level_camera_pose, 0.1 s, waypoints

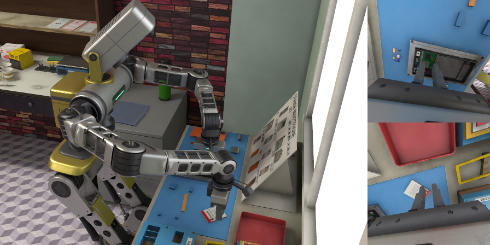R 135 940 956, 0 100 0, -27 0 -96, 18. L 112 962 1225, 0 100 0, -97 0 25, 19. Base. Camera 994, 1 53 85, 100 -2 0
R534735489500600500473500404018 L528741556500600500403500525019 B500500500

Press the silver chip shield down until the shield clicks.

L526746557500600500403500525019
